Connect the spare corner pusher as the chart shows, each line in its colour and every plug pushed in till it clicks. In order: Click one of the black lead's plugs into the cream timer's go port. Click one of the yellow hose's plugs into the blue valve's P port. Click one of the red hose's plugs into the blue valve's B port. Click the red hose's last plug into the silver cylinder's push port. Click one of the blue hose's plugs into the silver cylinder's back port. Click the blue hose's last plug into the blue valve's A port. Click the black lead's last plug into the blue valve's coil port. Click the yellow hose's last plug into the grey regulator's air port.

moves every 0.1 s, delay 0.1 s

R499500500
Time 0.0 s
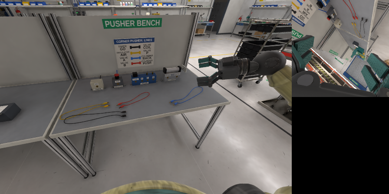C539 R562560371415535540471532410112e678601270

B504500499
B514500496
R499500501 B528500493
B540500489
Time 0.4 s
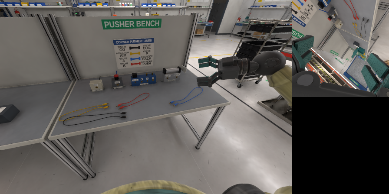C539 R562560372415535540471532410112e678601269

B549499486
B556499484
B560499485
B560499486
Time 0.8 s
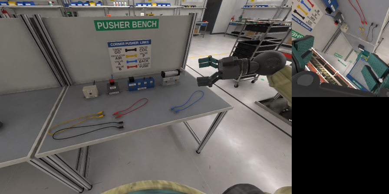C539 R562560371415535540471532410112e678601268

B556499487
B549500488
B538500491
B526500493
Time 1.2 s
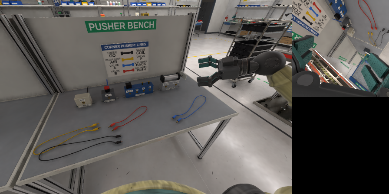C539 R562560371415535540471532410112e678601268

B513500496
hold
hold
hold
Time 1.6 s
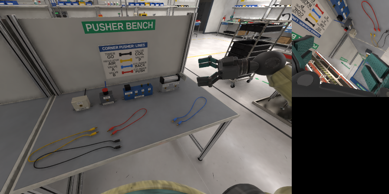C539 R562560371415535540471532410112e678601270

hold
hold
hold
R481502494499495497460
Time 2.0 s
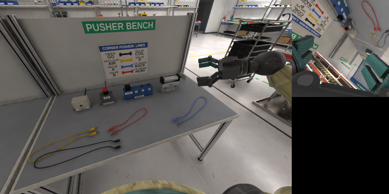C539 R562560371415535540471532410112e678601270

R463504488499489493460
R449507483498486489460
R442511478496485487460
R441513477495486486463
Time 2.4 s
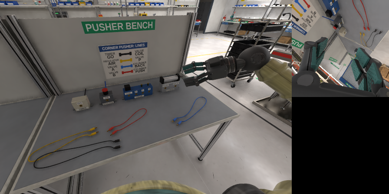C539 R545563365415546524490531406065e677589278

R444515477494488485500
R448516478494490485500
R453518479494492485500
R456519480495493485500
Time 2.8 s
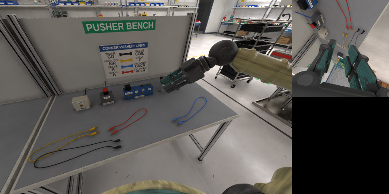C539 R522569356425565505513522403032e671561297

R457520480495495485500e463443540
R457520480495496485500e458448541
R460522481496496485500e452450540
R462523482496497486500e448451536
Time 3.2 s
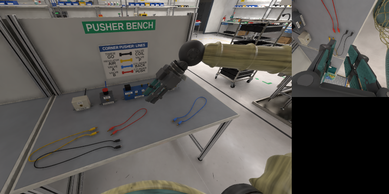C539 R503579347442581494524510404032e655535315

R463523481496497486500e444453534
R462526480496498486500e437457534
R462529480496498486500e432461532
R463531480496498487500e428467530
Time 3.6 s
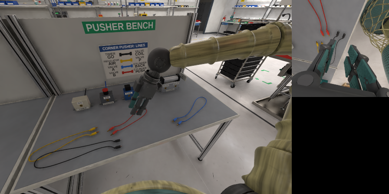C539 R487590339462591487529498404032e629514331

R463534480496499488500e425474529
R462538480497500488500e422480528
R462543481498501489500e419487525
R465545483499501492500e423493520
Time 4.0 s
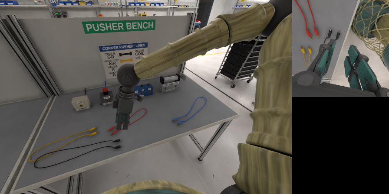C539 R470606330481596481529487405032e596502344

R473542487500501494500e436496514
R480539491502502496500e443494506
R486533493504502497500e440476487
R491523495506503496500e434455465
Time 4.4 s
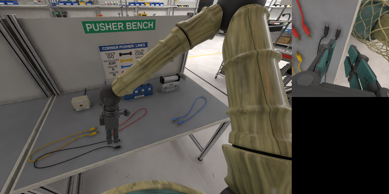C539 R459625325490598482525485404032e564499351

R495516497508504495500e431449450
R498515498509504495500e430455445
R500514500509504495500e433465444
R500511501508504496500e442475450
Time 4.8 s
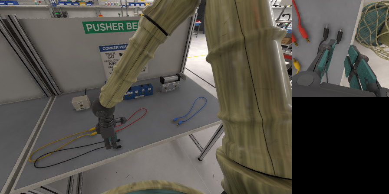C539 R457633324497600494519495402032e534480333

R500506500505503498500e467488470
Re489496489
R501500501500500500500
hold
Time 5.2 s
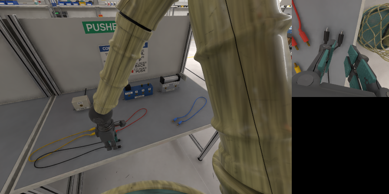C539 R457635324500600500515500401032e518474319

R499501500
R500509502e487502496
R502517504e476504493
R501520503e472506492
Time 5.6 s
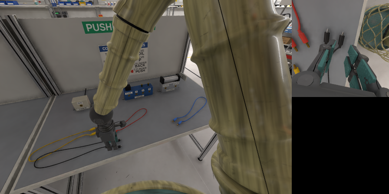C539 R457638325500600500516500401032e516474319

R500519502e472507493
R501516501e476506494
R501512500e482505495
R500507499e489503495
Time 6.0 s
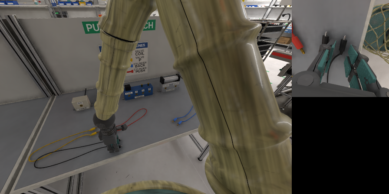C539 R458646326500600500516500401032e505477316

Re493501495
R500500500
hold
R500500500499500500468
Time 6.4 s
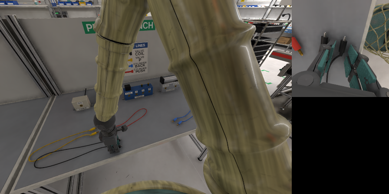C539 R458647326500600500515500401032e501478315

hold
R500500500500500500500
hold
hold
